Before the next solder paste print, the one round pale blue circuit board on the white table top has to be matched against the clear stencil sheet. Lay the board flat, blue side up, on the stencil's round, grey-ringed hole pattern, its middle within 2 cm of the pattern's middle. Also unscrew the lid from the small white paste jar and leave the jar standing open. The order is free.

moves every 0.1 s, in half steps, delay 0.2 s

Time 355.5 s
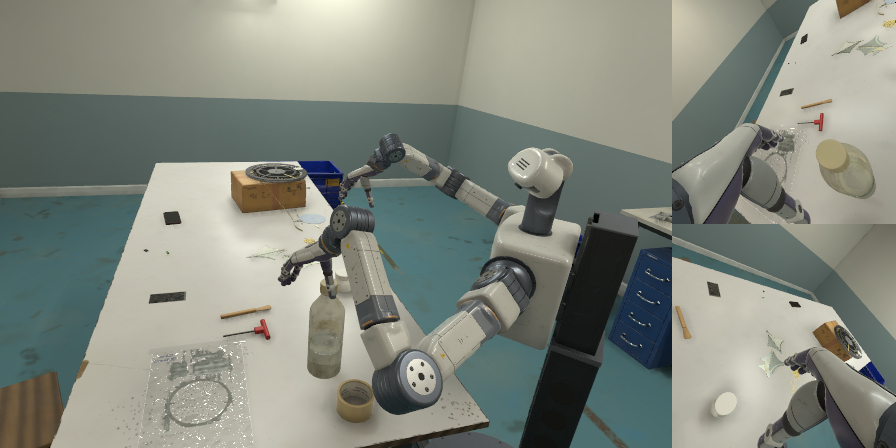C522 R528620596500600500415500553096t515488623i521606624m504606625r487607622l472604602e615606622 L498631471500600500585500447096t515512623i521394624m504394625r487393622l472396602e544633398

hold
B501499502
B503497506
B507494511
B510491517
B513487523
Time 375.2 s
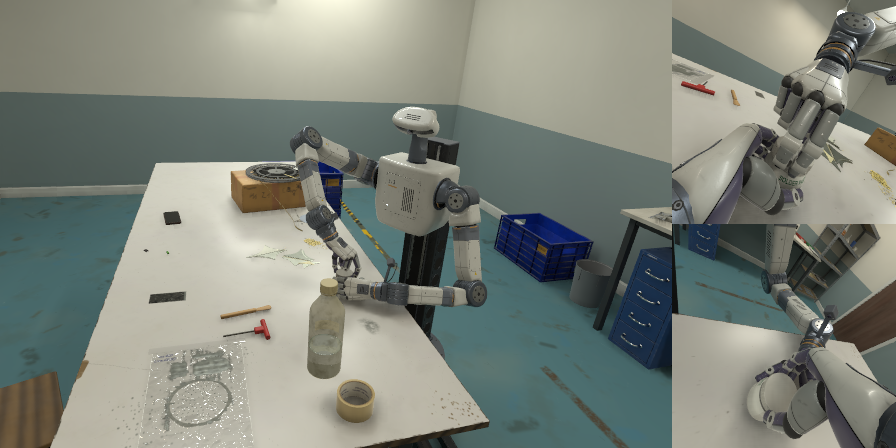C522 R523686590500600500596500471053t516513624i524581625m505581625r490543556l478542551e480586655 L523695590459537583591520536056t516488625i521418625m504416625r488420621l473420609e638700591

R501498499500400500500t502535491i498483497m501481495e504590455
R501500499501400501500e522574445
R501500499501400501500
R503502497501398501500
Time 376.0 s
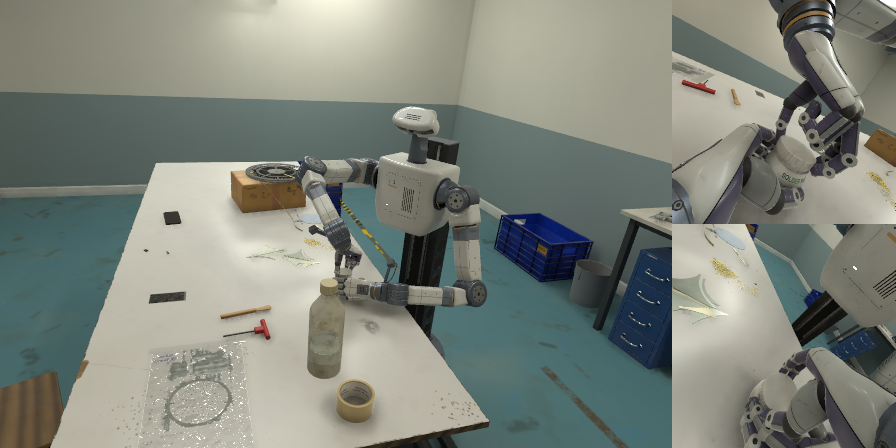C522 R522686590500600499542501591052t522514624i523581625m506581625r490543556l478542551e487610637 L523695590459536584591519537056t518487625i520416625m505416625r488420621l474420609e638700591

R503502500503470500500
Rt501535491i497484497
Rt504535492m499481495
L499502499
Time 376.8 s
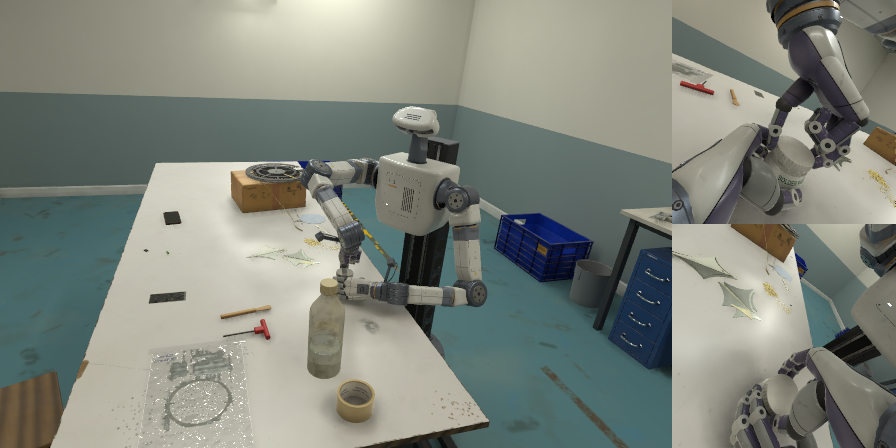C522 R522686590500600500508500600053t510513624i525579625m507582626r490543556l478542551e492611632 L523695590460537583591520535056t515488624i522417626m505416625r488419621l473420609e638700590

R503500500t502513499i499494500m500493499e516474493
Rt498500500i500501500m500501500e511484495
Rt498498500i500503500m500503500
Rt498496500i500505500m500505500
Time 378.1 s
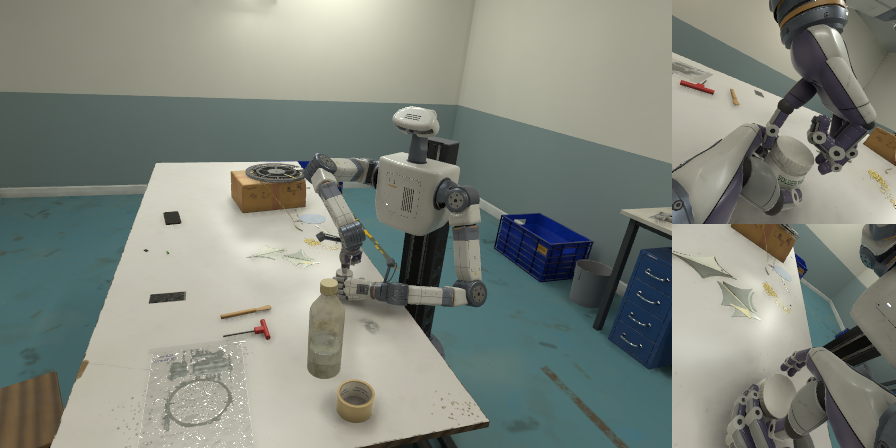C522 R523686590500600500507500600073t513504625i524592625m506591626r490541564l478540558e495605631 L523695590460537584592519535056t515488624i521417626m504416625r488419622l473420609e638700590

R496474498499560501500t506494500
R494480497499584501500e464486535
R494488497500598500500t504494499
R497494500500606500500t498500500
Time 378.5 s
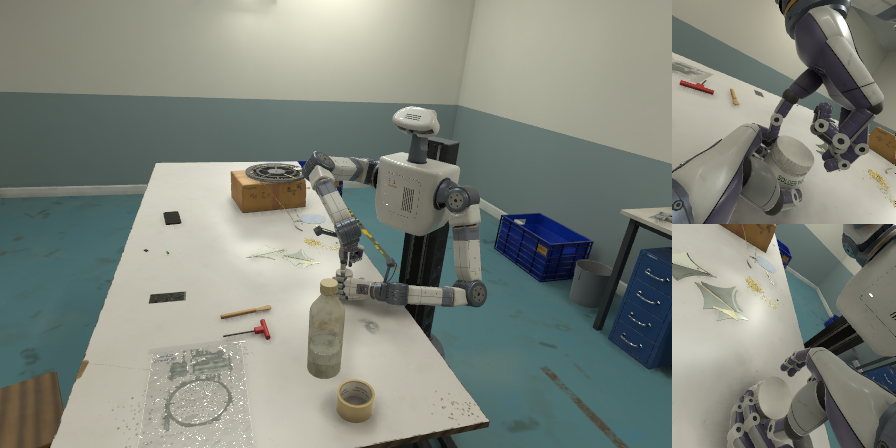C522 R523682590499600500529500596073t515503624i524592625m506591626r490541566l479539559e492604634 L523695590460538584592519535056t515487624i521417626m504416625r488419622l473420609e638700590

R499498501499610499500t496503500
R499500501499612499500 Lt501465491i499519497m499510498r501506499l498501501
R500500500499610499500e456464575
R500498500499610499500
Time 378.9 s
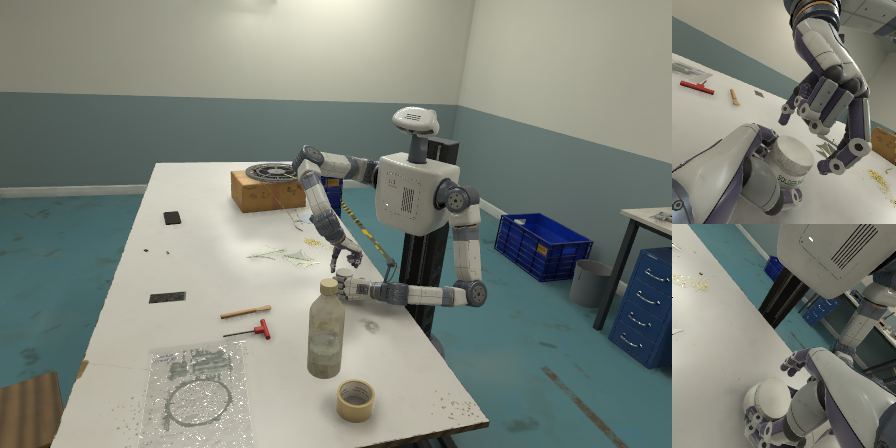C522 R523680590499600500586501550077t517500624i524592625m506591626r490541566l479539559e482601645 L523695590460537584592519535056t515487624i521417626m504416625r488419622l473420609e638700590

R500498500499610499500
R500500500499610499500
R500502500499608499500
R500508500500594500500
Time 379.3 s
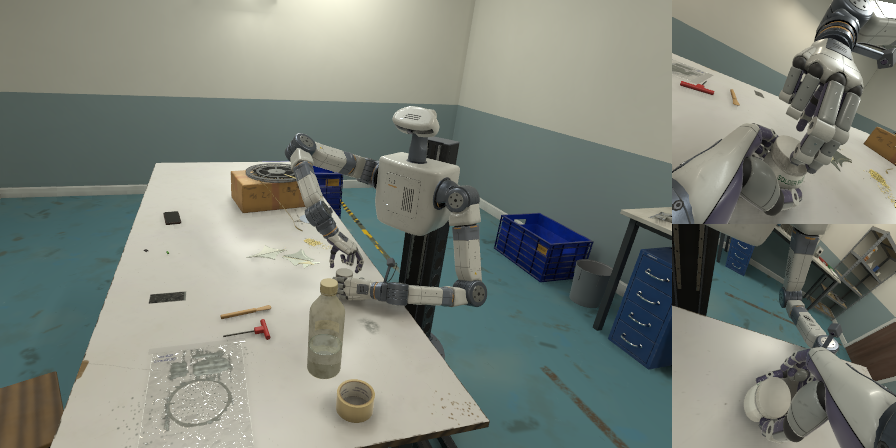C522 R523680590500600501596501474075t515502624i524592625m506591626r490541566l479539559e475592659 L523695590460538583591520535056t515487624i521417625m503416625r488419621l473420610e638700590

R500512500500580500500
R501514499497556500500
R500516500497534500500
R497518503500516500500e512500486
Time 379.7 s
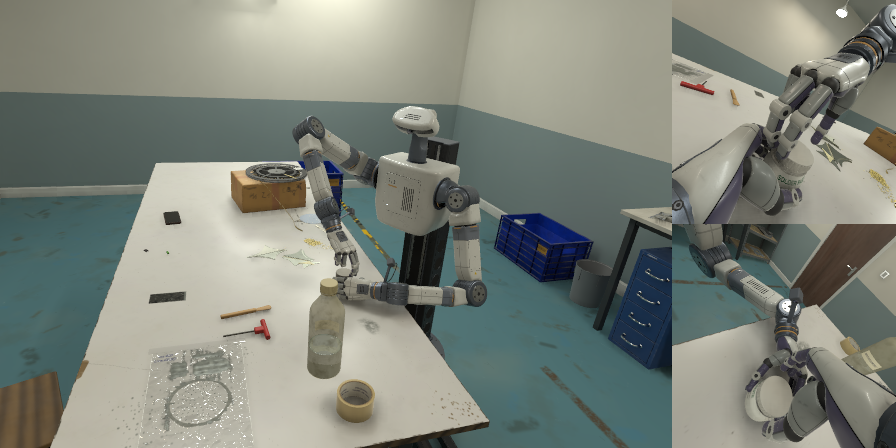C522 R523682590501600501557500418075t515502624i524592625m506591626r490541566l479539559e484576660 L523695590460538583591520535056t515487624i521417625m503416625r488419621l473420610e638700590

R496518501501506501500e499510493
R497512500
Rm500500499 Ll496500500
Rm500501499
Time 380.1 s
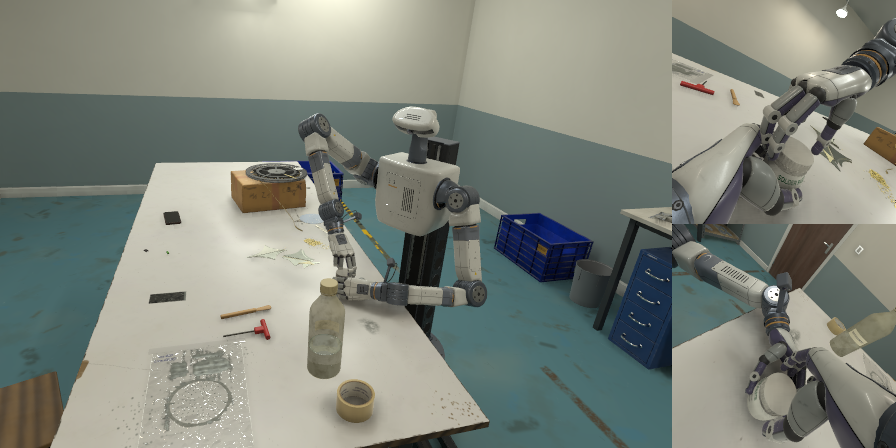C522 R523685590501600500543500410075t515502624i524592625m506591626r490541566l479539559e488574657 L523695590460538583591520535056t515487624i521417625m503416625r488419621l474420610e638700590

hold
hold
Rt500507500i500495500m500495500
hold
Rt500506500i500495500m500495500
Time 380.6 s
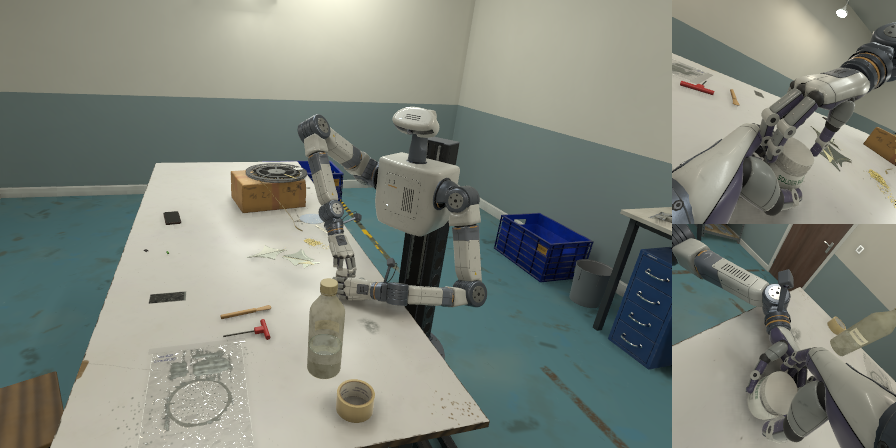C522 R523686590501600500543500410074t515502624i524592625m507590625r490541566l479539559e487574657 L523695590460537583591520535056t515487624i521417625m503416625r488419621l473420609e638700590

Rt499506500i500495500m500495500
Rt499505500i500495500m500495500
Rt500505500i500495500m500500501
Rt500499500i499500500m500501500
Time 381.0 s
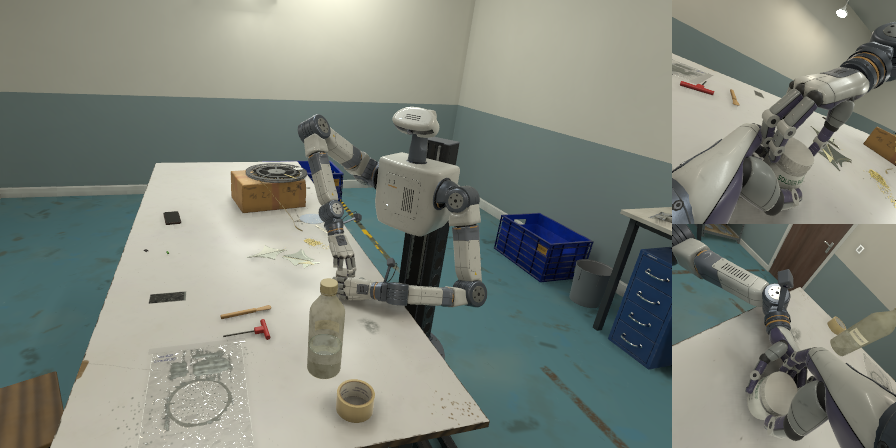C522 R523686590500600500543500410061t515509624i524586625m507585625r490541566l479539559e487574657 L523695590460538583591520535056t515487624i521417625m503416625r488419621l473420609e638700590

Rt501513499i499494500m500493499r500500498l500500499
Rt502526496i499487499m499486497r500500497l500500497
Rt503534492i499482498m499482496l501500497
Ri499482498r500500497
Rt503534491i498480497m500482496r500500497l501501498
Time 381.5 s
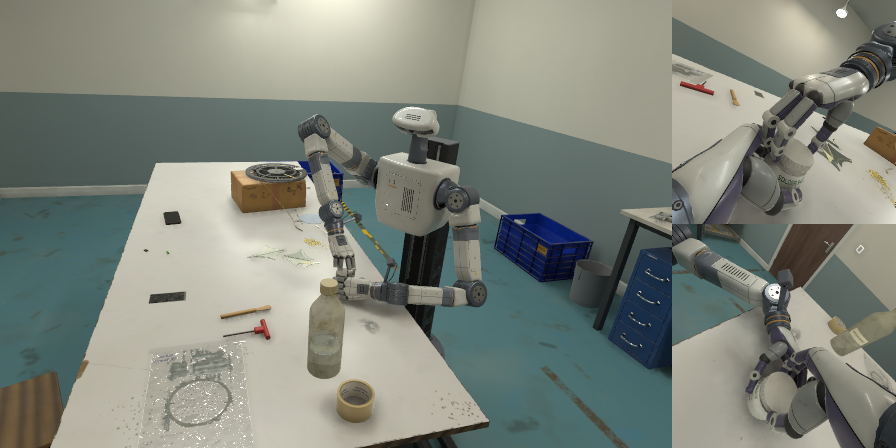C522 R523686590500600500543500410054t515514624i524583625m506583625r490541564l478540557e487574657 L523695590460538583591520535056t515487624i521417625m503416625r488419621l473420609e638700590

Rl500500498
Rt502533491r500500497l500500498
Rl500500498
Rr500500497l500501498
hold
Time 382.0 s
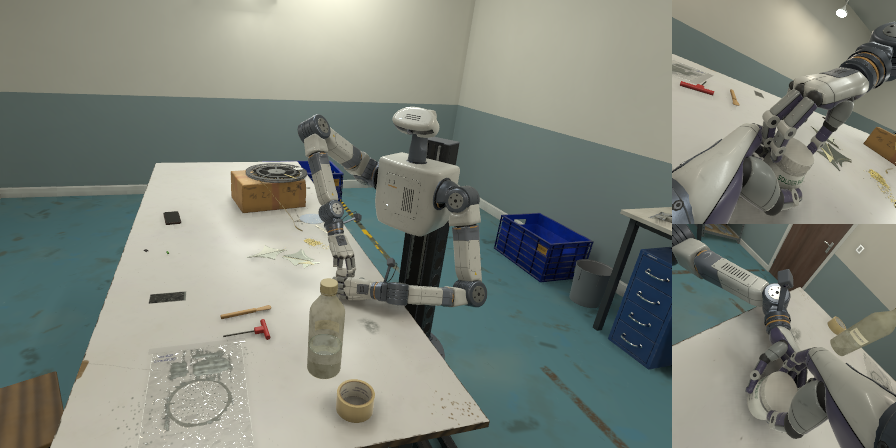C522 R523686590501600500543500410053t515515624i523583625m506583625r490541560l479540554e487574657 L523695590460538583591520535056t515487624i521417625m503416625r488419621l473420609e638700590

hold
R500500500500496500500r499501498l500501498
R500500500500478500500
R500500500500456500500
R501500499500432500500r500502499
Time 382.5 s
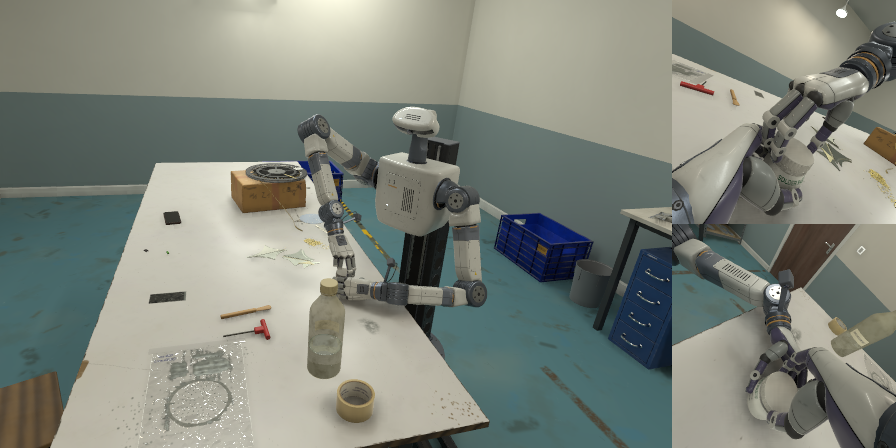C522 R523686590500600500546500411053t515515624i523583625m506583625r490541557l478541551e487575657 L523695590460538583591520535056t515487624i521417625m503416625r488419621l473420609e638700590

R501500499500414500500
R501500501500402500500e469560485
R501500501501396499500e459588484
R499500501501396499500e471594472 Lt500465492m501510499l496501500
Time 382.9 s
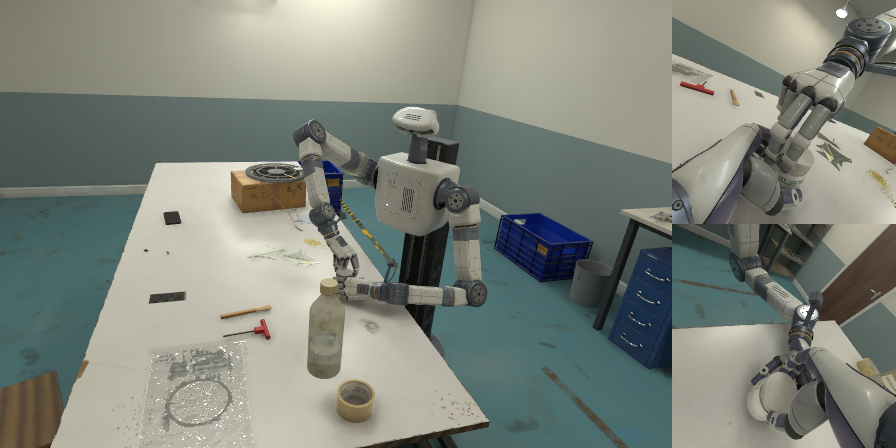C522 R523686590500600500584500446053t515514624i523582625m506582625r490543556l478542551e484580656 L523695590459538583591520536056t515488624i521417625m503416625r488419621l473420609e638700590

R500500500501396499500e488594462
R501500501500396500500e500598453
R500500500501396501500
R500500500501396501500
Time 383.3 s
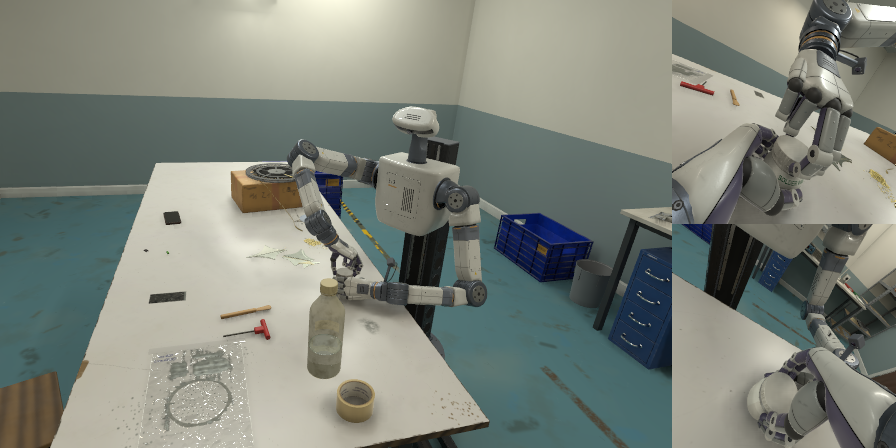C522 R523686590500600500598500520053t515514624i523582625m506581625r490543556l478542551e478598651 L523695590459538583591520536056t515488624i521418625m504416625r488419621l473420609e638700590

R503502500503396500500
R501502501503398500500t497535491 Lt498465491r501505500
R501502501503404500500
R501502501503418500500t493534491m501484496e530522468
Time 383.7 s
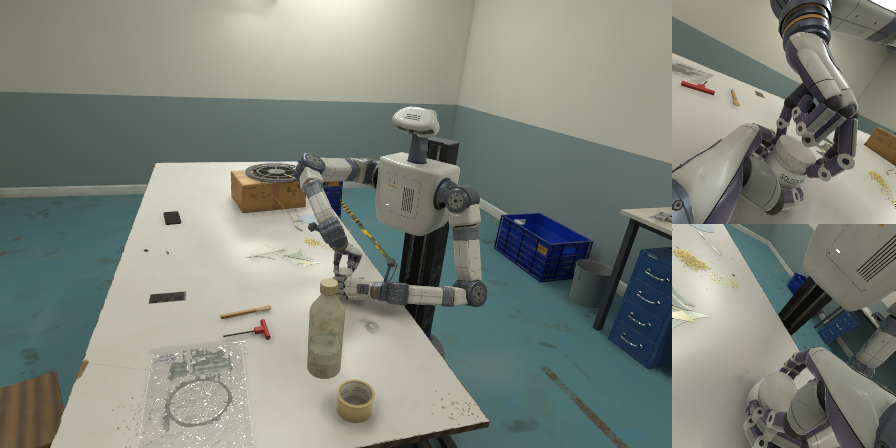C522 R523685590500600499558501581052t520514624i523583625m505581625r490543556l478542551e485608639 L523695590459537583591519536056t517488625i520417625m504416625r488420621l473420609e638700590

R500502500503440500500e513532482
R500498500503468500500
R501494501500488500500t505535492i499483498
R501490501
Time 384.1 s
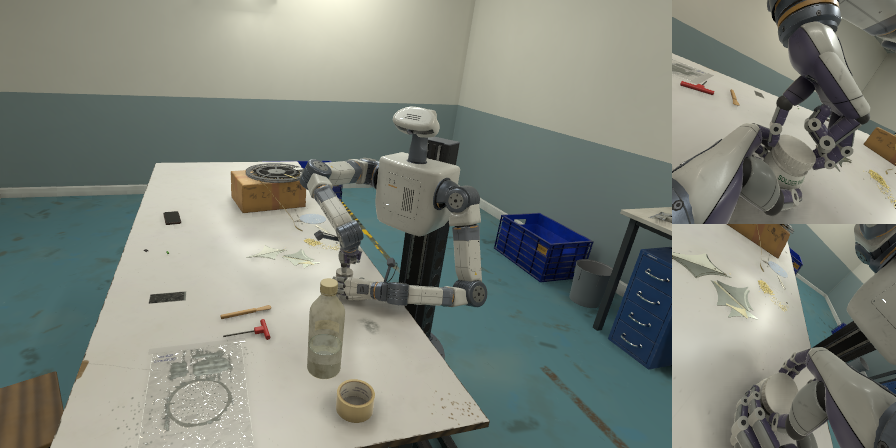C522 R523685590500600500510500600053t510514624i524581625m506582625r490543556l478542551e491611633 L523695590459538583591520536056t515488624i521417625m504416626r488419622l473420609e638700590

R501492501
R500496500
R500498500t506535491
hold
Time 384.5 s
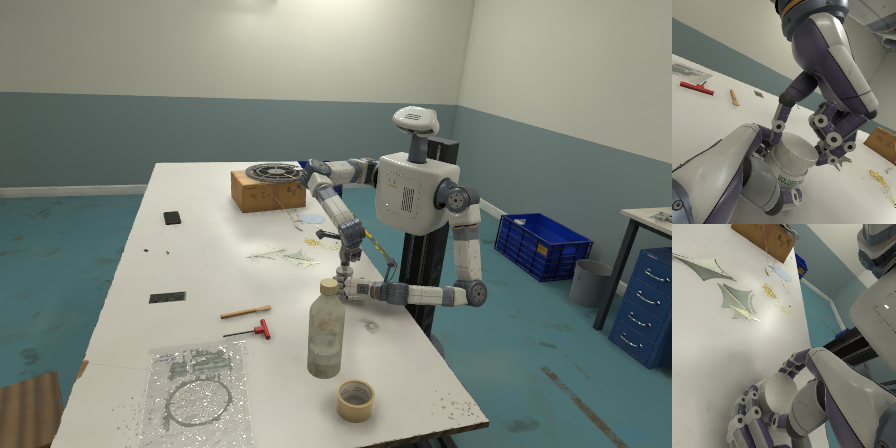C522 R523684590500600500507500600053t512514624i524581625m507582625r490543556l478542551e492611633 L523695590460538583591520535056t515488624i521417625m504416626r488419622l473420609e638700590

hold
R499498499500502500500 Lt499467493i500518498r501505499l498501500
R499480499500512500500 Lt499484498i500509500m500505500r501503500
R497462500500524500500 Lt500501500i500499500m500499500r500499500l500499500
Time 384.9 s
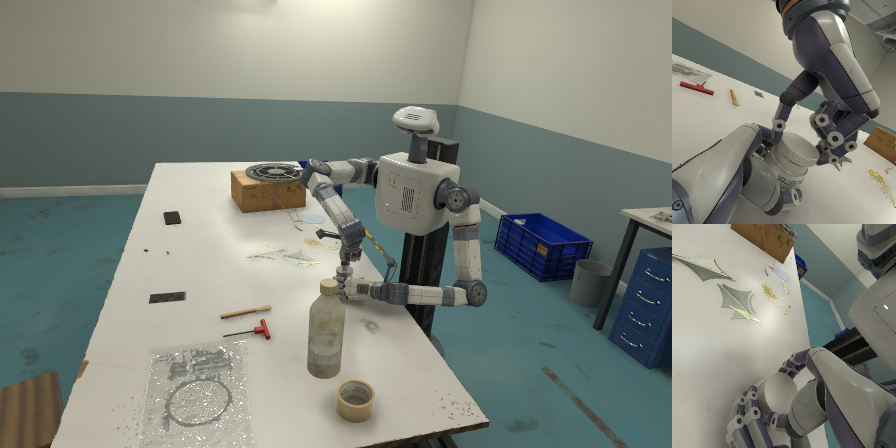C522 R523684590500600500508500600053t513514624i524582626m507582625r490543556l478542551e492611633 L523695590460538583591520535056t515487624i521417625m504416626r488419622l473420609e638700590

R487458501500540500500t506535491i497482497 Lt500502500i500498500m500498500r500497500l500498500
R475466499500552500500 Lt500504500i500496500m500496500r500496500l499495500
R459484498500566500500 Lt499513500i500489500m500489500r500489500l498485498
R451498497500574500500 Lt500521499i500479498m500479499r500481500l497478493
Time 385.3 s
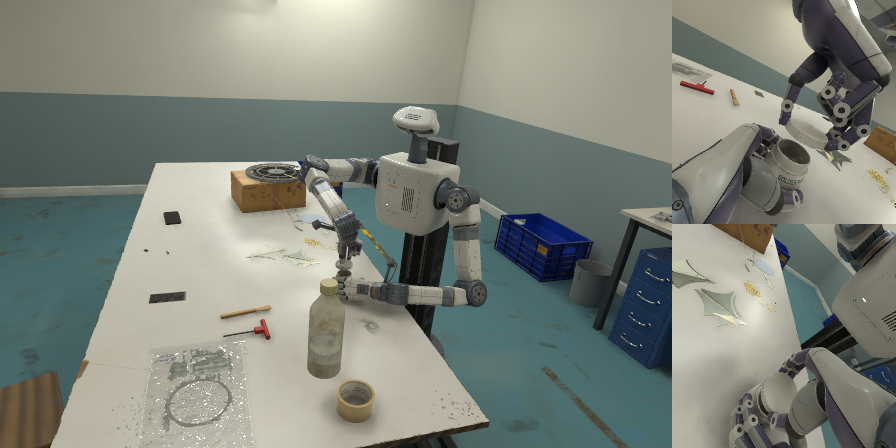C522 R521676590499600500529500596053t514514624i524582626m507582625r490543556l478542551e489608635 L523695590460538583591519535061t516490624i521415625m504414626r488417622l474418609e638700590

R446508499501580499500 Lt500520498i500483498m500483499r500480500l498478490
R445512500501580499500 Lt500511498i500491499m500491499l500491495
R445520500500578500500
R443528499497578500500 Ll501502501
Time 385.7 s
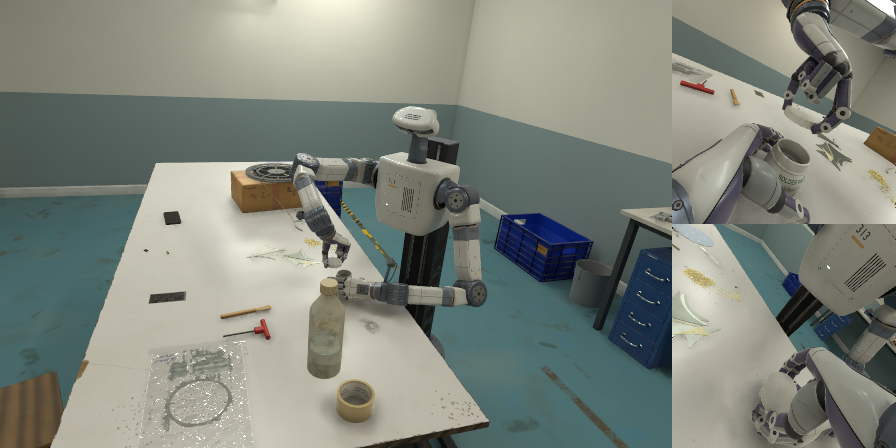C522 R511676589500600501575500566053t516514624i523582625m506582625r490543556l478542551e480609644 L523695590460538583591519535096t515511623i522395624m504394625r488396622l471395602e638700590

R446538499497580500500
R448544497500580500500e466508560 L500500497
R449546499500578500500e470508556 L506496486t500499500
R453546498499576501500 L513494473
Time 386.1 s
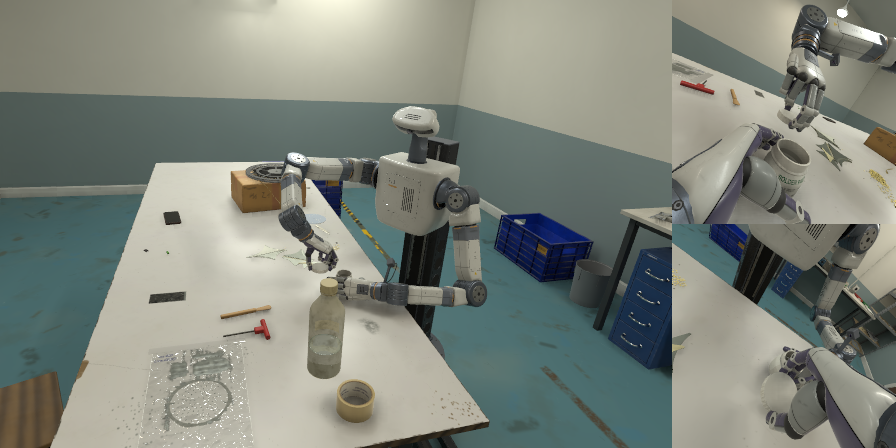C522 R499683589500600501599500514053t516514624i523582625m506582625r490543556l478542551e471612657 L523695590460538583591519536096t515513623i522394624m504394625r488393622l472396602e638700590

R467548501497560500500 L515492466
R482546501497540500500t502535491 L515492466
R492544500500526500500 L515490466
R499540499500518500500 L516486468
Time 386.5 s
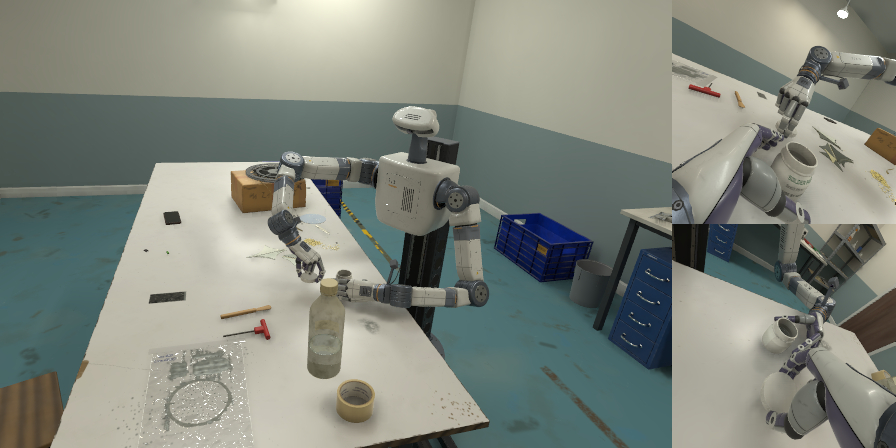C522 R491693589500600501594500466053t516514624i523582625m506582625r490543556l478542551e465614668 L525694585460538583591519536096t515512623i522394624m504394625r488393622l472396602e639699588

R500530500 L516476465
R501520501 L516466462
R500510500499500501500 L518458464
L516456468
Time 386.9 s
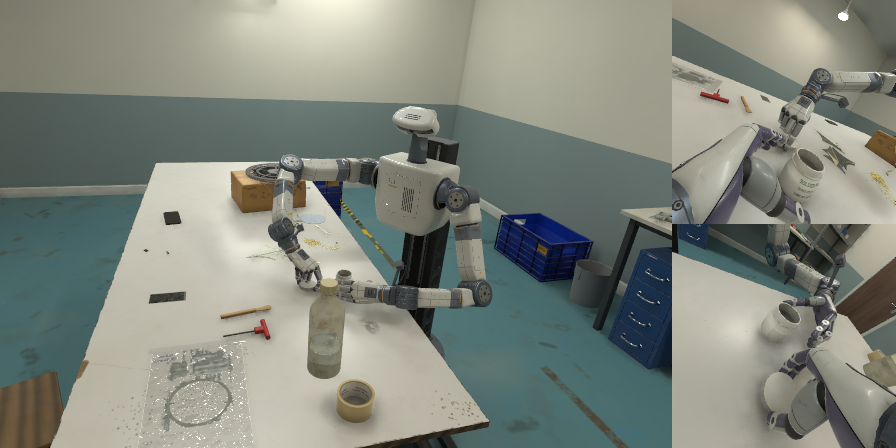C522 R490700589501600501590500456053t515514624i523582625m506582625r490543556l478542551e464618669 L529690577460538583591519536096t515512623i522394624m504394625r488393622l472396602e640697584

L508470479
hold
hold
L500502500
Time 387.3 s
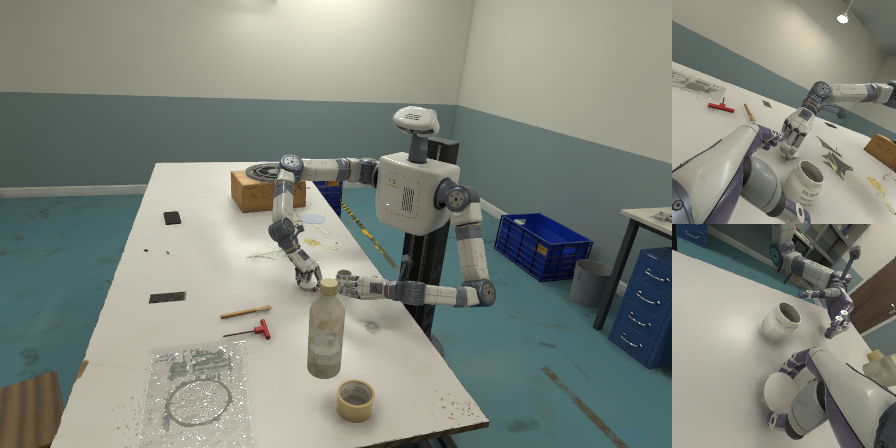C522 R490700589500600500590500456053t515513624i523582625m506581625r490543556l478542551e464618670 L532683572460538583591519535096t515512623i522394624m504394625r488393622l472396602e641694579

hold
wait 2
L497502497
hold
hold
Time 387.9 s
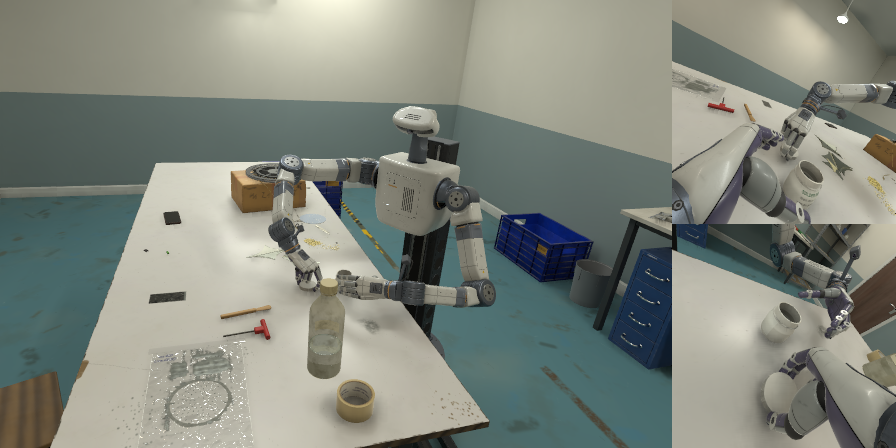C522 R490700589500600500590500456053t515514624i523582625m506581625r490543556l478542551e464618670 L532683572460538583591519535096t515512623i522394624m504394625r488393622l472396602e641694579

hold
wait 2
Rt502522496i499489499m500490498 L497462503
Rt500504500i500498500m500498500 L497422506
Rt500498500i500502500m500502500 L497404506
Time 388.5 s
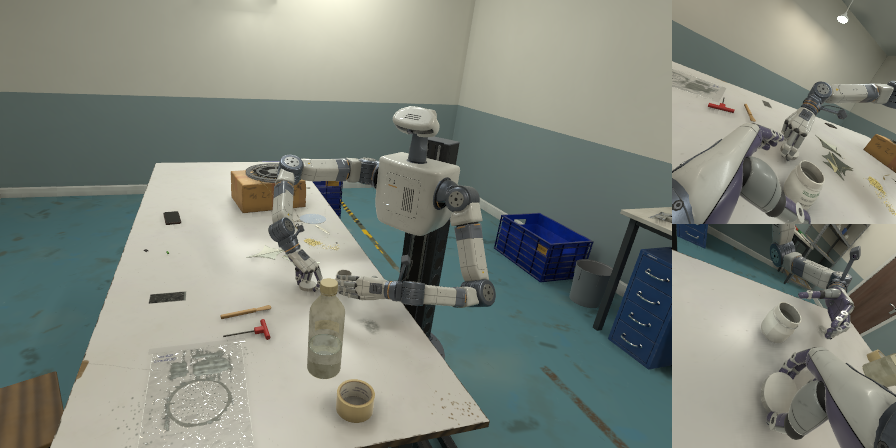C522 R490700589500600500590500456053t515513624i523582625m506581625r490543556l478542551e464618670 L531682572460537584591519535096t515512623i522394624m504394625r488393622l472396602e641694579

Rt500497500i500504500m500504500 L500408500499500499500
Rt500491500i500508500m500508500r500499501l500499501 L506424492490498493500
R500502500t500486500i500514500m500514500r500499502 L512442480479496487500
R500484500t501486499i500515499m500515500r500498506l500499504 L516458476468496481500
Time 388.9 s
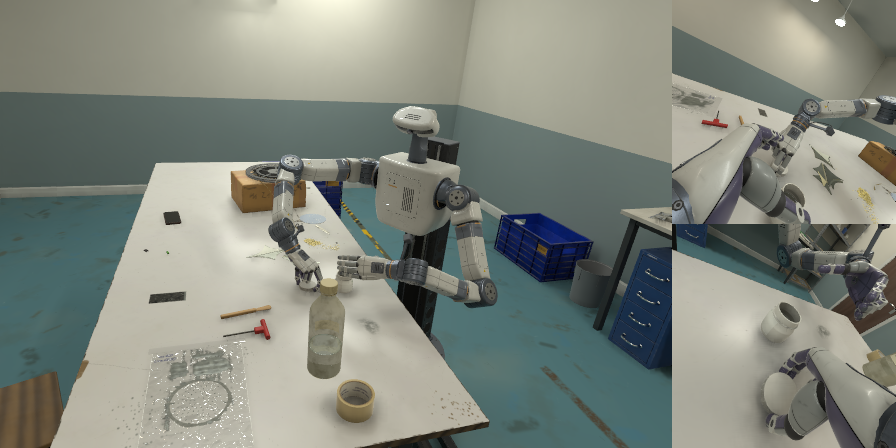C522 R490700589500600500590500456058t515510624i524584625m506584625r490543556l478542551e464618669 L531663573460539583592519535096t515512623i522394624m504394625r488393622l472396602e639689572

R500460500t501494500i500510499m500513500r500499504 L519468474459496478500
R496442501500506500500t500501500i500498500m500500501l501499506 L522476471458496476500
R493436504499514499500t500504500i500494500m500494500r500498503l500500503 L523480469458494476500
R483430505497530497500m500493500r500498503l500500503 L523482467457494478500
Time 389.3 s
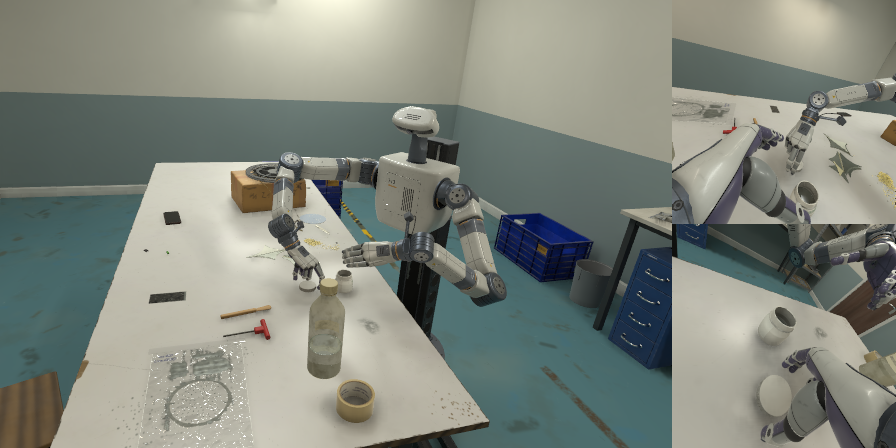C522 R490695589500600500589500455088t515497624i524599625m506600625r490541561l478540555e464616670 L535656567465564569593514534096t515512623i522394624m504394625r488393622l472396602e640678560

R474426508496542496500t500502500i500497500m500496500r500499503l500500502 L523482467457496478500
R470422509494548494500r500500502 L522482468458496476500
R469422511494550494500 L522482468458496476500
R469422511494550494500r500501501 L522484468458494476500
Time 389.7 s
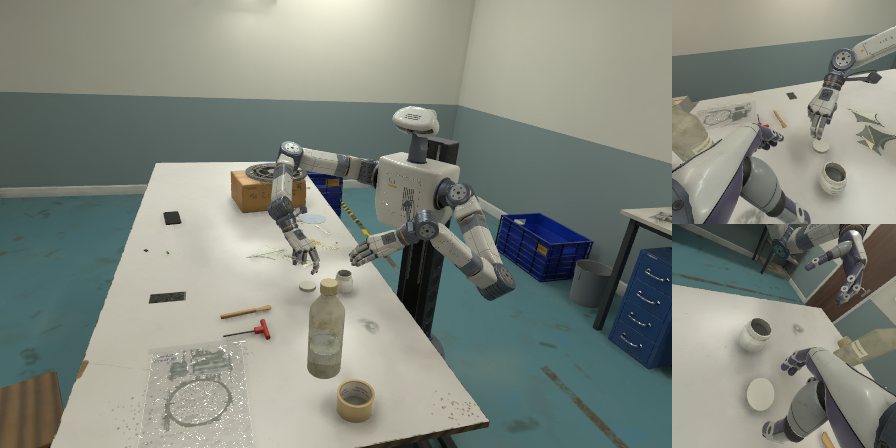C522 R486680590502600498576497435076t515501624i524592625m506593625r490539564l478540559e463607679 L541653559476586544594509534096t515512623i522394624m504394625r488393622l472396602e641665551

R472426508494546494500r500501501l501499501 L522484468457494475500
R483454505497528497500 L522486468457496475500
L521488469459496478500
R499500499 L512492480476498487500
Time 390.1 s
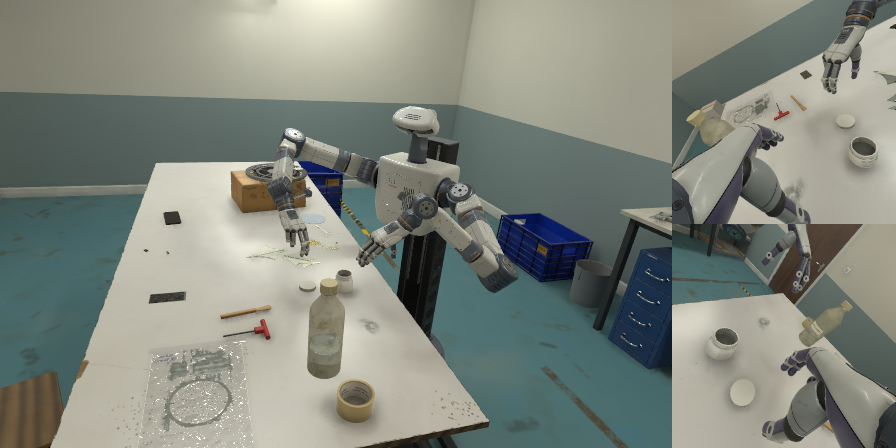C522 R480664591504600492550491414076t515501624i524592625m506593625r490540565l479539560e463595691 L546650552492599515593502537096t515512623i522394624m504394625r488393622l472396602e639654544

L504498493492500494500
L500500500499500499500
L501500501
hold
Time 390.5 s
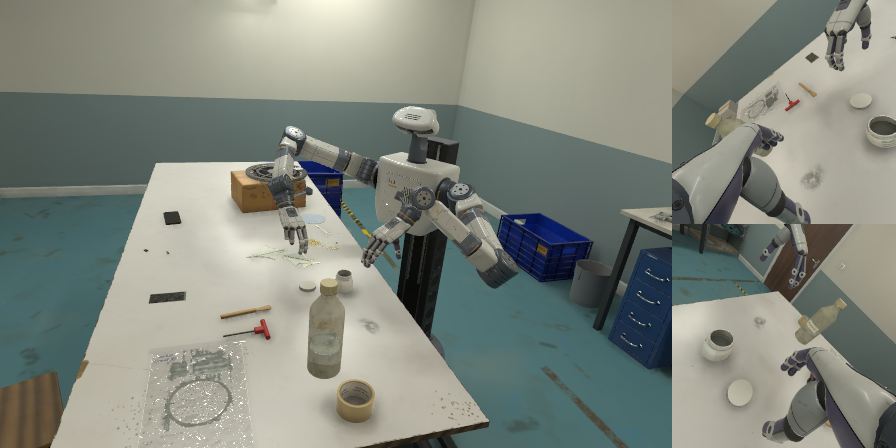C522 R480663591504600493549491413076t515501624i524592625m506593625r490540566l479539560e464594692 L549648547500600500593500538096t515512623i522394624m504394625r488393622l472396602e637649542

hold
hold
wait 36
B500500495
B500500488
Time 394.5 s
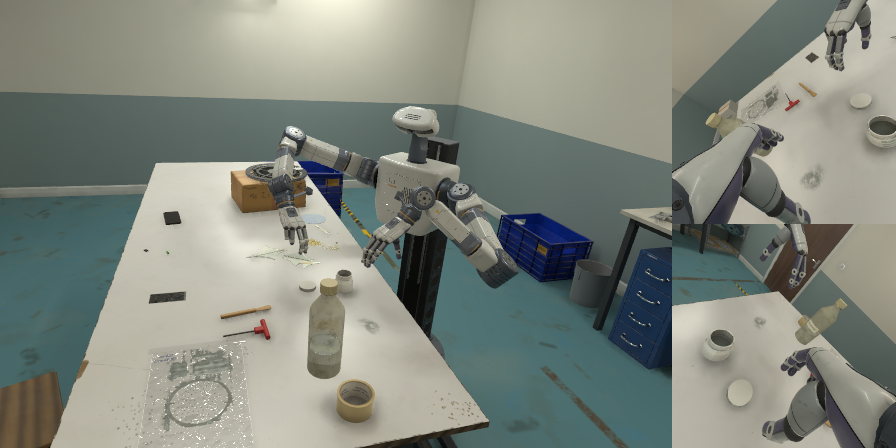C522 R480663591504600493549491413076t515501624i524592625m506593625r490540566l479539560e464594692 L549648548500600500593500538096t515512623i522394624m504394625r488393622l472396602e637649542

B500500480
B500500472
L499500501 B500500464
B500500457
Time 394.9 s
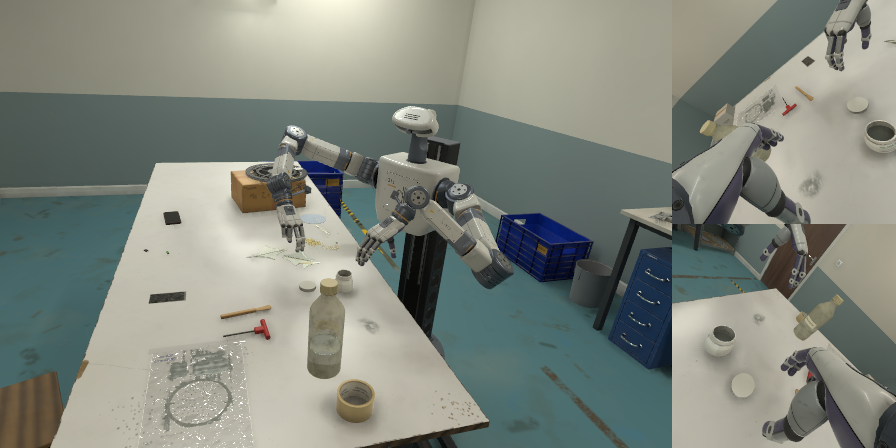C522 R476663597504600492545492411076t515501624i524592625m506593625r490540566l479539560e465594697 L543648550500600500594500534096t515512623i522394624m504394625r488393622l472396602e632649541

B500500450
B500500444
B500500439
B500500433
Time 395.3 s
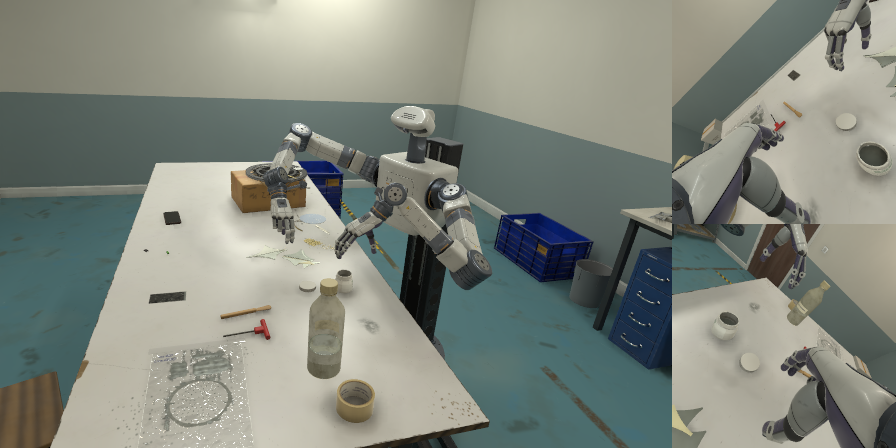C522 R467663614503600492532491406076t515501624i524592625m506593625r490540566l479539560e469594714 L526648559500600500598500520096t515512623i522394624m504394625r488393622l472396602e615649537

B500500429
B500500426
B500500423
B500500420
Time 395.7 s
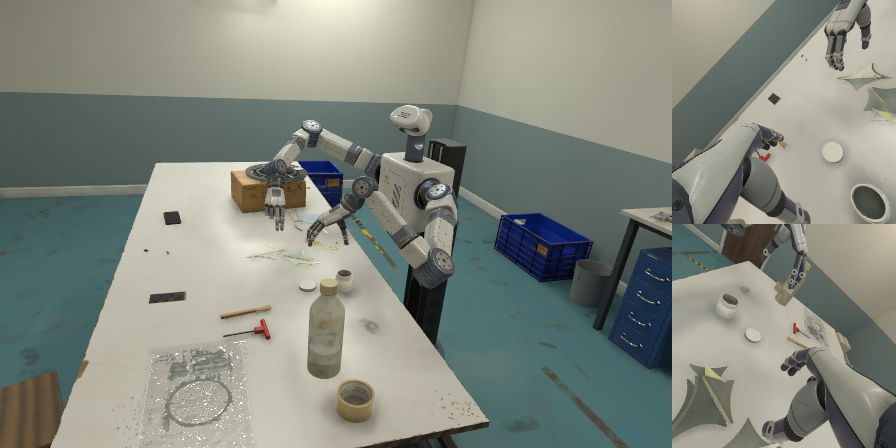C522 R457663643501600491511491401076t515501624i524592625m506593625r490540566l479539560e480594739 L504648576500600500600500499096t515512623i522394624m504394625r488393622l472396602e587649537

B500500419
B500500419
B500500418
B500500419
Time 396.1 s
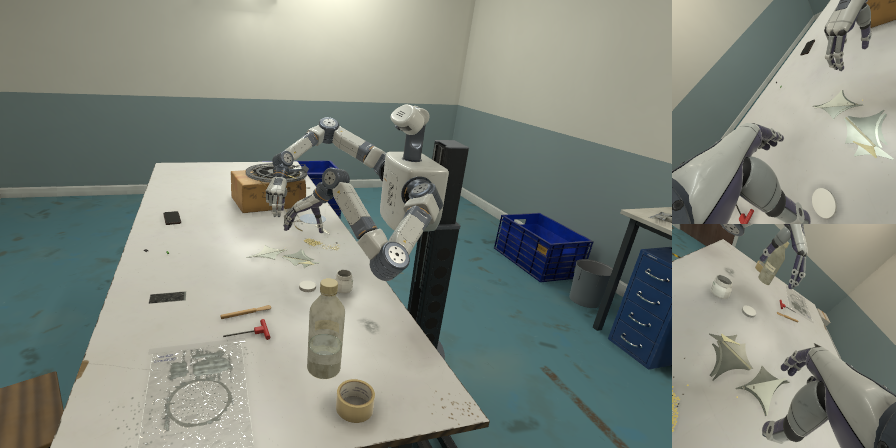C522 R454663678499600491487491401076t515501624i524592625m506593625r490540566l479539560e499594765 L483648602500600500597500475096t515512623i522394624m504394625r488393622l472396602e554649543

B500500421
B500500423
B500500428
B500500431
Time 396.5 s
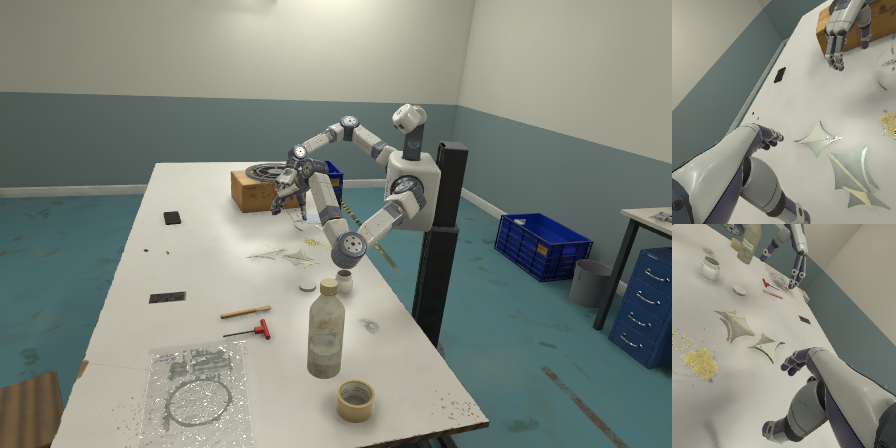C522 R458663709497600492466491406076t515501624i524592625m506592625r490540566l479539560e525594787 L470648628500600500589500454096t515512623i522394624m504394625r488393622l472396602e523649558

B500500436
B500500441
B500500448
B500500454
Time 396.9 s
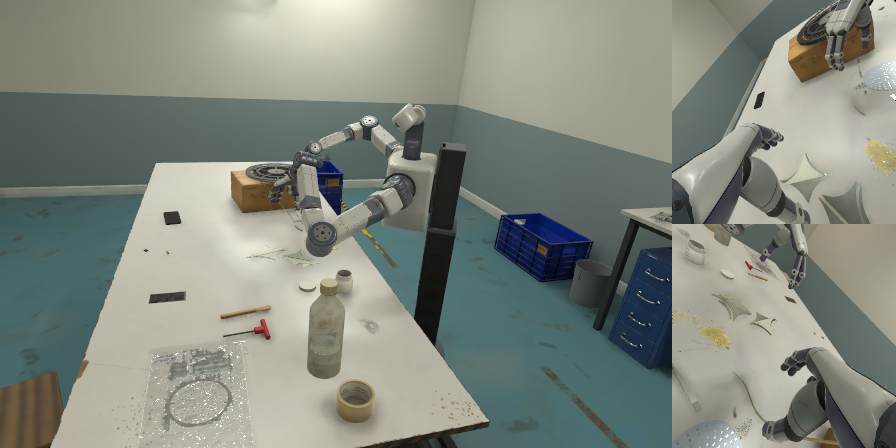C522 R470663740495600493445491417076t515501624i524592625m506592625r490540566l479539560e550594800 L463648659500600500576500435096t515512623i522394624m504394625r488393622l472396602e500649576

B500500461
B500500468
B500500476
B500500484
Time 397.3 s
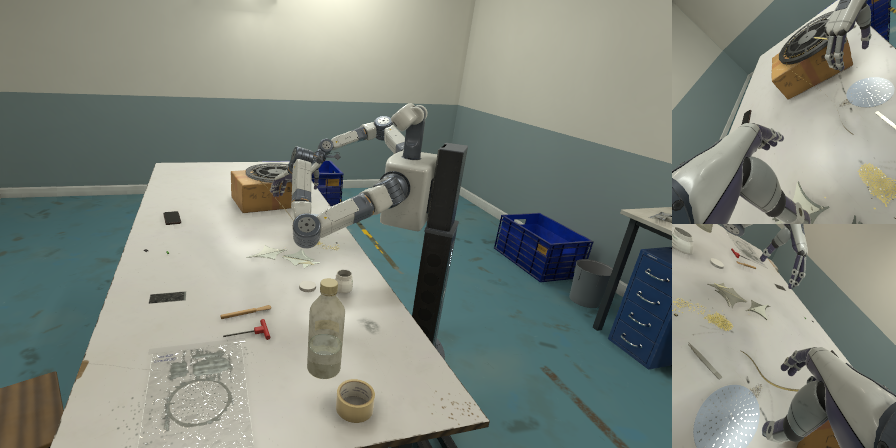C522 R481663757494600493434491425076t515501624i524592625m506592625r490540566l479539560e569594805 L462648677500600500566500425096t515512623i522394624m504394625r488393622l472396602e487649591

B500500492
hold
hold
hold
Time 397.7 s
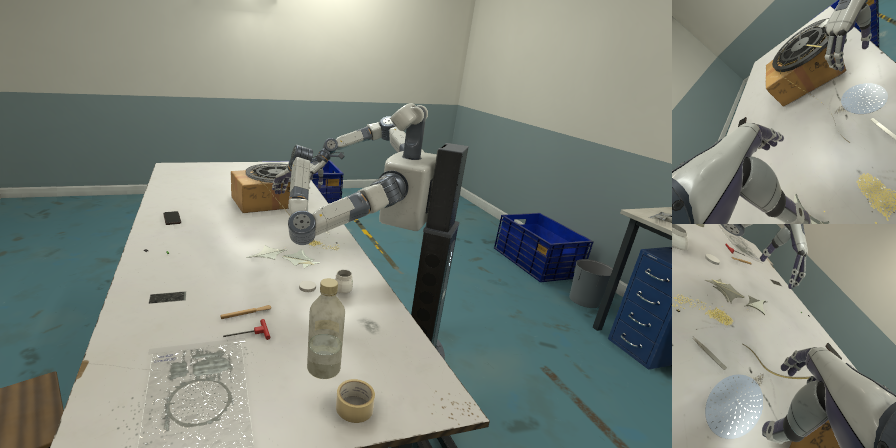C522 R484663761494600494431491428076t515501624i524592625m506592625r490540566l479539560e576594806 L463648683500600500563500423096t515512623i522394624m504394625r488393622l472396602e483649597

hold
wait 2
Rt500498501i499503501m500493499
Rt500494500i496507500m499473490
Rt500490499i493511499m499459471
